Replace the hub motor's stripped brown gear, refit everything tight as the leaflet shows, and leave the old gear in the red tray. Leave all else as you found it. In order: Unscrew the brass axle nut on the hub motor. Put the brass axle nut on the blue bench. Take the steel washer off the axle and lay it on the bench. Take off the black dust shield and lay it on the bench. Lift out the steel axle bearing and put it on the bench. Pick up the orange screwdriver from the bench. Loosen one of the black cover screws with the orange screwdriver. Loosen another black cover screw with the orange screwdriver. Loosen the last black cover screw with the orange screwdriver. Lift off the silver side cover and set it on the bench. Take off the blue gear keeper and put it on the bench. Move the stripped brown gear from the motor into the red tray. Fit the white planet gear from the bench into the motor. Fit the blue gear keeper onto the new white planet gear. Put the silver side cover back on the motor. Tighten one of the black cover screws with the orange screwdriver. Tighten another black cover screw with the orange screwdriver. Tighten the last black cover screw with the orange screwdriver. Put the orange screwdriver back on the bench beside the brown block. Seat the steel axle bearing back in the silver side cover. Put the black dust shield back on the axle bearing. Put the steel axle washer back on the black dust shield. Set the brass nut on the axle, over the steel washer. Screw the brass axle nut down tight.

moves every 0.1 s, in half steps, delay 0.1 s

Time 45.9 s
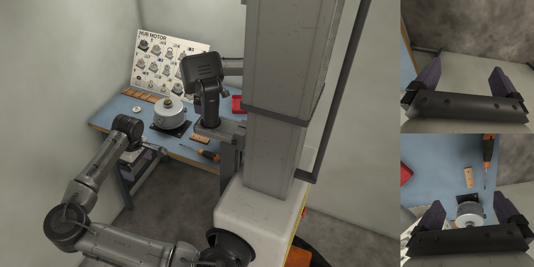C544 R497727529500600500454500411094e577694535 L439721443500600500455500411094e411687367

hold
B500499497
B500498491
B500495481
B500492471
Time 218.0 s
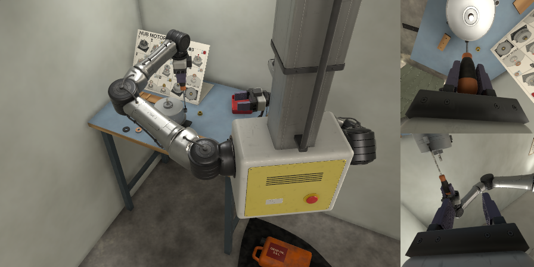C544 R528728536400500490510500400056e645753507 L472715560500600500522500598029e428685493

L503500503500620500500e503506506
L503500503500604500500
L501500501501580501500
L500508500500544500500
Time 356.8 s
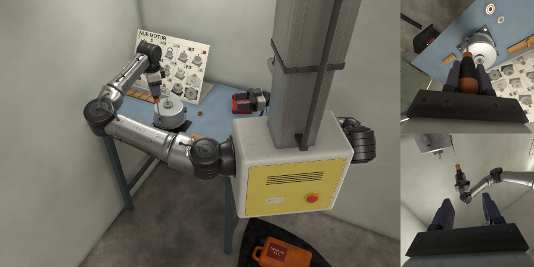C544 R528728536400500490510500400056e645753508 L446716541500600500493500600029e412687469

L500504497500616500500e497504494
L499504499500618500500
L500504500500618500500
L501504499500610500500e500500500
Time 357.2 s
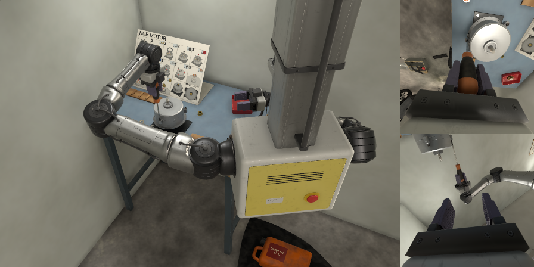C544 R528728536400500490510500400056e645753508 L445717541500600500567500574029e411688469

L501504499500572500500
L501504499500532500500
hold
L501504499
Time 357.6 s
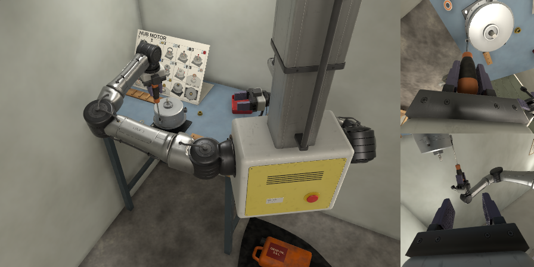C544 R528728536400500490510500400056e645753508 L445717541500600500591500542029e411687469

L501504499500510500500
L501504499500528500500
L501504499500546500500
L500504500500556500500
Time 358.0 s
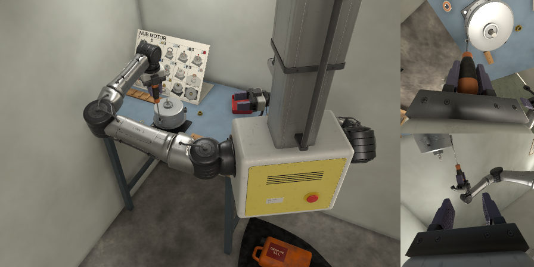C544 R528728536400500490510500400056e645753508 L445717541500600500595500532029e411688468

L500504500500556500500
L500504500500540500500
L501504499
hold
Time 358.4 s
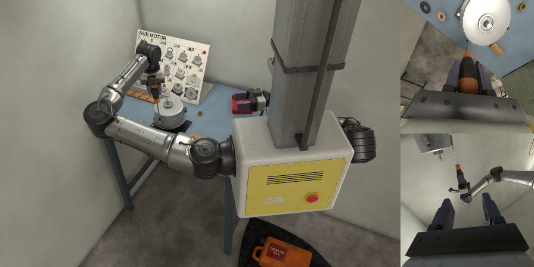C544 R528728536400500490510500400056e645753508 L445717541500600500600500505029e411688468

hold
L501504499499502501505
L501504499499498501500
L501500499
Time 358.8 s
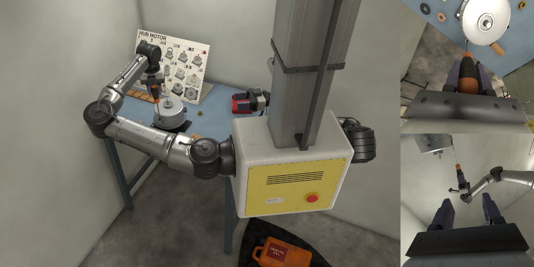C544 R528728536400500490510500400056e645753508 L445717541500600501600500505029e411688469

L500496500
L500486500
L499476499499500499500
L500464500
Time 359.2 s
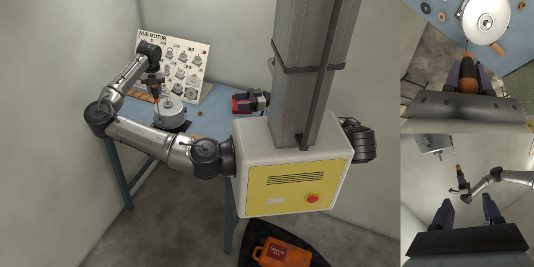C544 R528728536400500490510500400056e645753508 L445714541500600500600500505029e411687469

L499464501500492500500
L500468503500460500500e504482504
L500474506500424500500e506478505
L499478513500398500500
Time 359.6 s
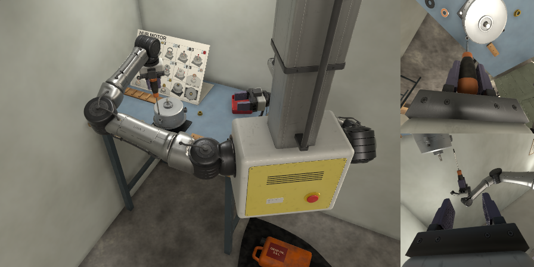C544 R528728536400500490510500400056e645753508 L445708541500600500594500533029e412684470

L498480517500388500500
L500484521500386500500
L500486521500386500500
L500490524500386500500e512482516
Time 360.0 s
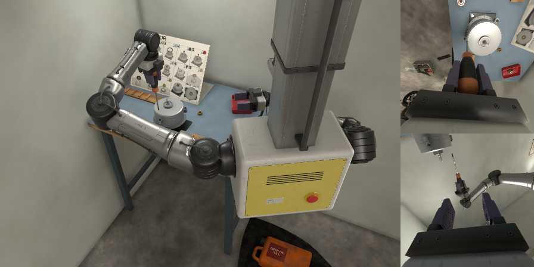C544 R528728536400500490510500400056e645753508 L445704546500600500531500595029e414682474

L498490526500384500500
L497492527500386500500
L499494528500386500500
L499496528500384500500
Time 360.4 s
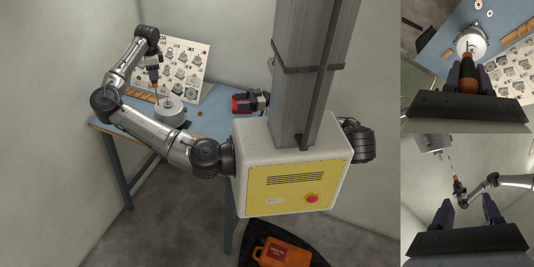C544 R528728536400500490510500400056e645753508 L445702551500600500460500591029e417680478

L499496528500384500500e515486519
L497498530500386500500e515484516
L497498530500386500500
L499500528500384500500
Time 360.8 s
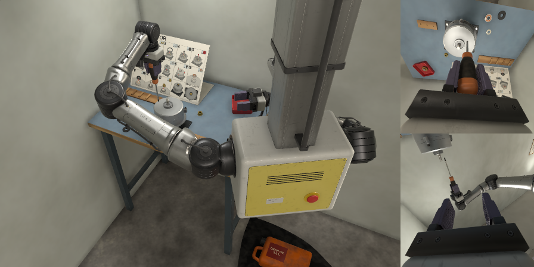C544 R528728536400500490510500400056e645753508 L444702557500600500405500531029e421677482

L499500528500384500500
L499502528500384500500e518488522
L499504528500384500500
L499504528501386501500
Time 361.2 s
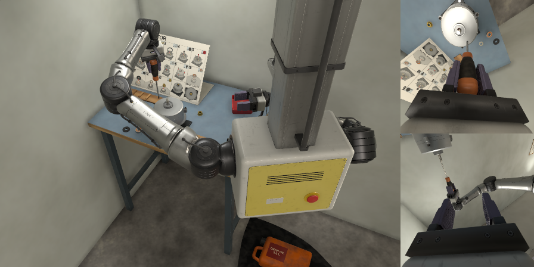C544 R528728536400500490510500400056e645753508 L444702563500600500413500450029e424676486

L499504528501386501500
L499506528500384500500e519494520
L498508526500386500500e518492519
L497510524500386500500e516496518
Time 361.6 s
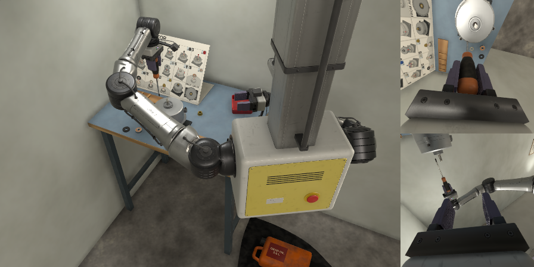C544 R528728536400500490510500400056e645753508 L444704569500600500479500402029e428675491

L498512523500386500500e515500516
L498516520500384500500e513502515
L501518517501388501500e510500512
L501518511501400501500
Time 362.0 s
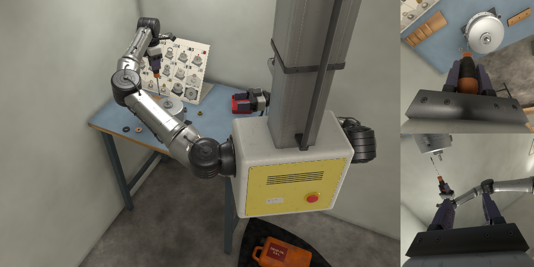C544 R528728536400500490510500400056e645753508 L444707573500600500558500418029e431675494

L499518507500420500500
L499518501500454500500
L500518500500484500500
L500514500
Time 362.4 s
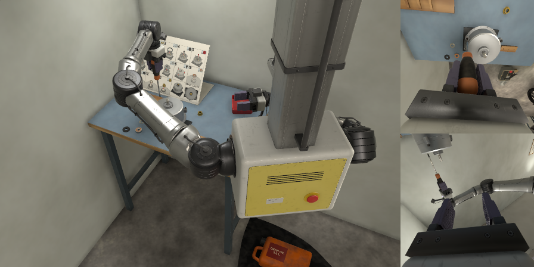C544 R528728536400500490510500400056e645753508 L444711574500600500584500445029e431677494

L500510500
L500504500
hold
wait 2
L499504501
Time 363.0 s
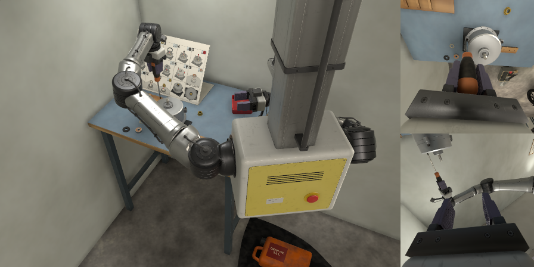C544 R528728536400500490510500400056e645753508 L444712574500600500584500445029e431677494

L499510501
L499514501
L499514499
L499510499
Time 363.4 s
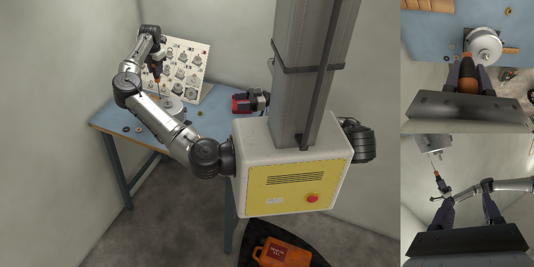C544 R528728536400500490510500400056e645753508 L443715574500600500584500445029e430679494

L500508500500506500500
L500506500500548500500
L499504501500592500500e501502501
L499504501500616500500
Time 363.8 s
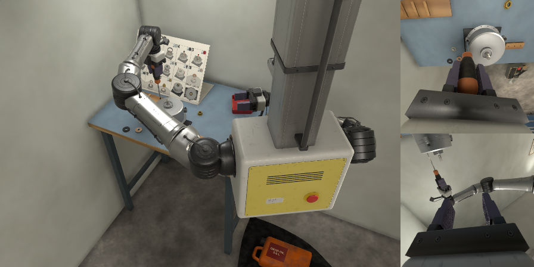C544 R528728536400500490510500400056e645753508 L443716574501600500562500421029e430679494

L500504500499620501500
L500504500501622501500e499504501
L500504500500622500500
L499504501500622500500
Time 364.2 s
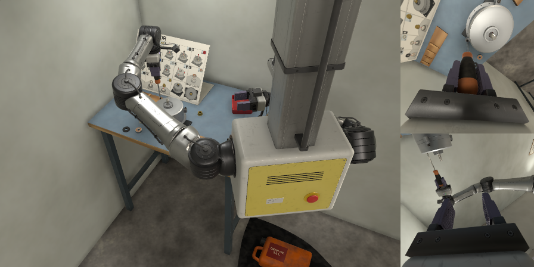C544 R528728536400500490510500400056e645753508 L443716575501600500480500402029e430680494

L500504503500622503500e501504501
L501504501501622501500
L501504501501622501500
L501504501500622500500e501502501
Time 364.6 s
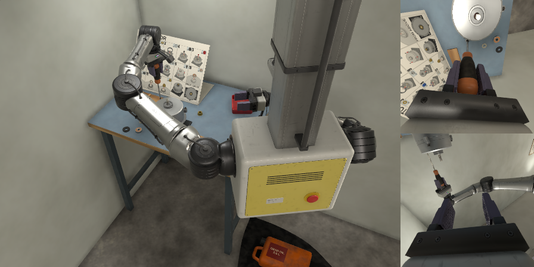C544 R528728536400500490510500400056e645753508 L443716575500600500412500453029e430681495

L501504501500622500500
L501504501501622501500
L501504499501622501500e497502497
L501504499501622501500
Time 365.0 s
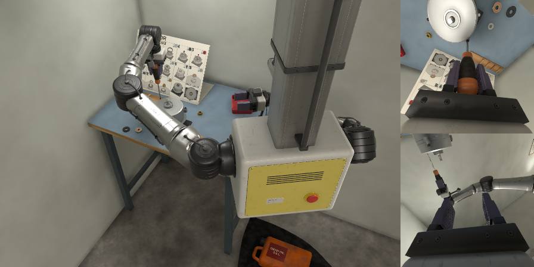C544 R528728536400500490510500400056e645753508 L444716575500600500407500538029e431681495

L501504499500620500500
L500504500500620500500
L501504499500622500500e499502499
L501504499501620501500
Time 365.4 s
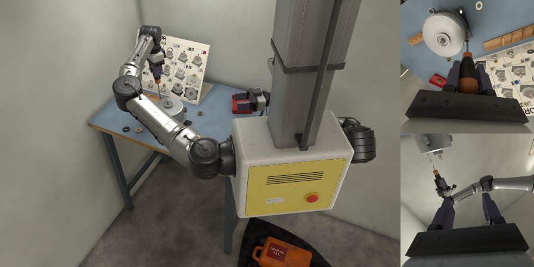C544 R528728536400500490510500400056e645753508 L444716575500600500469501595029e431682495

L501504499501620501500
L499504499500622500500e499502499
L499504499500622500500
L499504499500620500500
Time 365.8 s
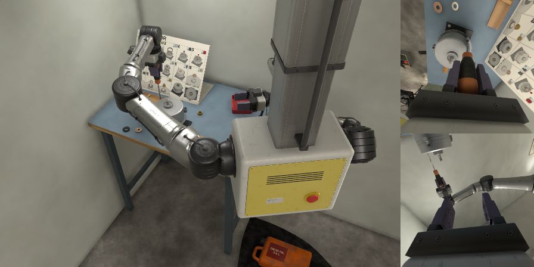C544 R528728536400500490510500400056e645753508 L444716574500600500553500585029e430683495

L499504499500622500500e499502499
L499504499500622500500
L499504499500612500500
L500504500500572500500
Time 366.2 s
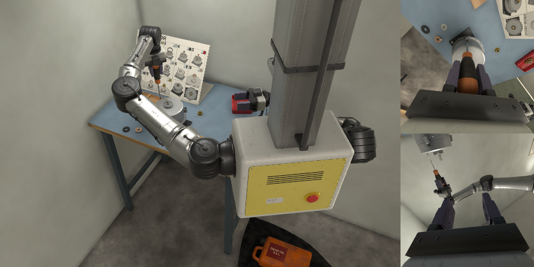C544 R528728536400500490510500400056e645753508 L443716574500600500599500516029e430683495

L500504500500528500500
hold
hold
L501496499
L501490499500488500500
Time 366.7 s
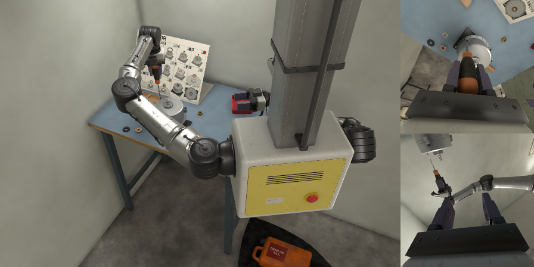C544 R528728536400500490510500400056e645753508 L443716574500600500600500503029e430684495

L501490499500446500500e501488499
L501494501500402500500e503490503
L501498501500382500500
L501500501500378500500
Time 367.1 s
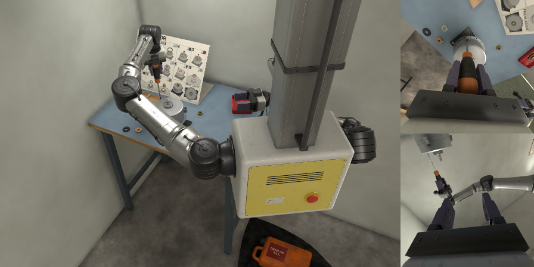C544 R528728536400500490510500400056e645753508 L444714574500600500587500549029e430682495

L501500501500376500500e501494501
L500500503500376500500
L500498503500376500500
L500500503500376500500e503496503
